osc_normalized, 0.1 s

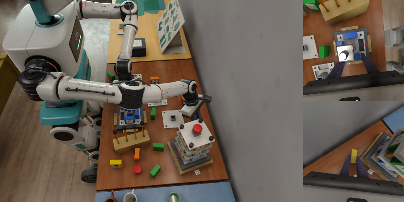R 666 -227 46, 29 -27 -92, -68 -73 0, 20. L 318 -74 62, 0 -12 -99, -100 0 0, 64. Base. Camera 391 -721 931, 5 61 -79, 100 -9 -1

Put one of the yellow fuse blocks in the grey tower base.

[0.000, 0.000, 0.000, 0.000, 0.000, 0.000, 0.76, 0.000, -0.002, -0.001, 0.000, 0.000, 0.000, -0.02, 0.000, 0.000, 0.000]
